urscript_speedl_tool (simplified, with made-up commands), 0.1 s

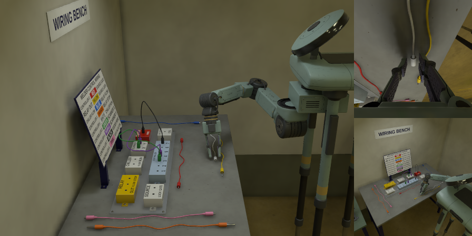R 147 845 1662, 8 93 -37, 99 -10 -4, 28. Base. Camera 877, -1 37 93, 100 3 0

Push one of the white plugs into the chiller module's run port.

speedl(in_tool([0.000, -0.004, 0.014, 0.00, 0.00, 0.00]), a=5)
rq_move(255)
set_base([0.000, 0.000, 0.00])
